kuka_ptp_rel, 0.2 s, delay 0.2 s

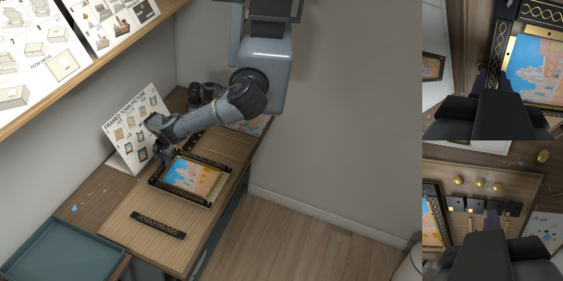R joints -18 -4 15 107 -16 -88 0, 311 -306 103, 0 0 -100, 0 -100 0, 0. L joints 50 -6 -97 44 -59 -25 28, 418 -36 44, 0 1 -100, -96 29 0, 29. Torso joints 645. Base. Camera 29 1192 1370, 9 -73 -68, -99 -15 2

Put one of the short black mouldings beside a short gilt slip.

R: PTP_REL {A1 0.01, A2 0.00, A3 0.08, A4 0.00, A5 -0.02, A6 -0.01, A7 -0.05}
L: PTP_REL {A1 0.03, A2 -0.11, A3 0.10, A4 -0.21, A5 -0.03, A6 0.04, A7 -0.13}
L: GRIP(0.2)
